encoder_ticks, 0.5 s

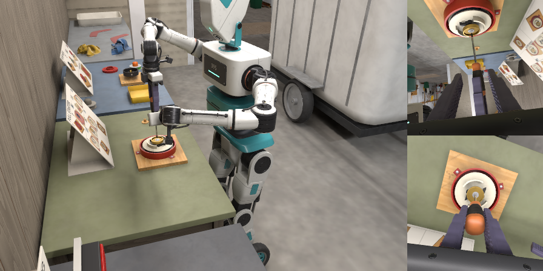R joints 119 13 -102 88 -62 86 72, 435 -13 1099, 0 0 -100, 1 100 0, 29. L joints 89 57 -88 90 149 -71 102, 459 121 1105, -16 -87 -47, 98 -18 0, 48. Torso joints 399. Base. Camera 885 1314 1745, -40 -77 -50, -89 46 0
3397,2197,888,3050,1343,3030,2866,29,3064,2697,1043,3070,3746,1243,3209,48,399,0,0,2048

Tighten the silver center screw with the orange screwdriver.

3329,2204,974,3041,1276,3094,2143,0,3065,2697,1043,3069,3746,1243,3210,48,398,0,0,2048
